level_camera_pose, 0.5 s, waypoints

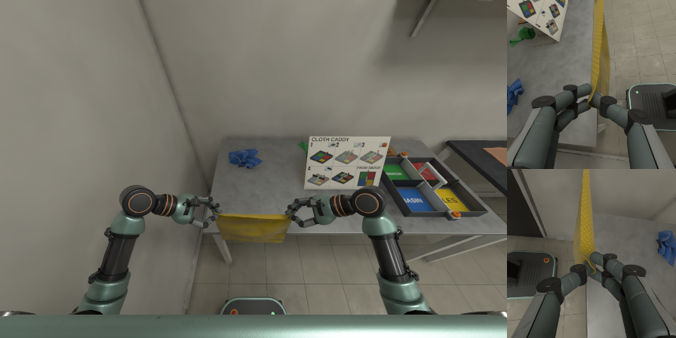R 131 535 263, -67 72 19, 0 -26 97, 0, tips 0 -4 146, 12 6 148, -12 3 147. L -130 533 265, 68 71 19, 1 26 -97, 0, tips 0 7 144, 12 -7 146, -12 -7 146. Base. Head 0 49. Camera 1610, 0 75 66, 100 0 0
R533634316433572519500474597000t500500500i500500500m500500500 L468633316568571519501526403000t500500500i500500500m500500500 B500500500 E500500

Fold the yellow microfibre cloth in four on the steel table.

Rt500518490i500483492m500486493 L468633316568571520501526403000t500497499i500503499m500503499
